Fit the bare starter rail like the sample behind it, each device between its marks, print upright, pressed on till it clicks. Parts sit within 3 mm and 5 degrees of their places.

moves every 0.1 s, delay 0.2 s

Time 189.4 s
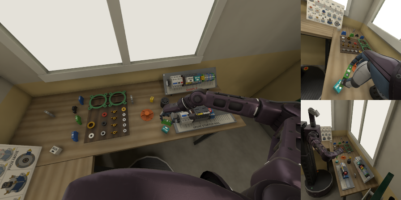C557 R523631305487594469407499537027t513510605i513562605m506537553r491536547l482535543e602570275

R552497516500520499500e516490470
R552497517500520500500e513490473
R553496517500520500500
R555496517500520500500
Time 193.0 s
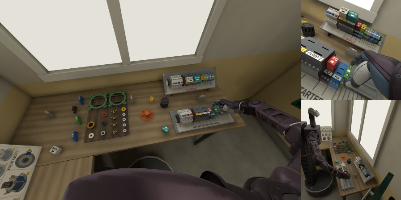C557 R603652332464593494482500598027t513510605i513562605m506537553r491536547l482535543e608576259

hold
hold
R498503499
R498506499
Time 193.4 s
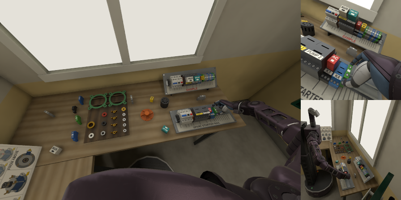C557 R604653332464593494482499598027t513510605i513562605m506537553r491536547l482535543e608577260

R497509499
R497511499e495512500
R497513499e494513498
R497514499
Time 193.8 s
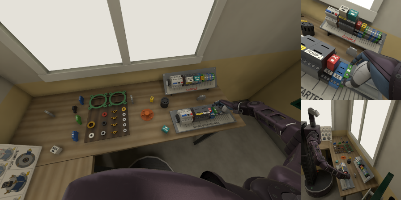C557 R604653333464593495482499598027t514510605i513562605m506537553r491536547l482535543e608578261

R496514498
R496513498
R497509498
R498504498
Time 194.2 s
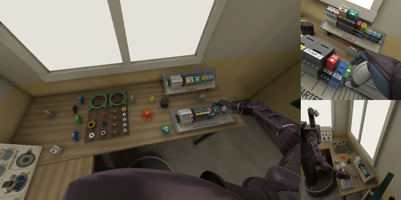C557 R604654334464593495482498598028t514509604i513562605m506537553r491536547l482535543e607580261

R498501499
R499498499
R499496499
R499495499
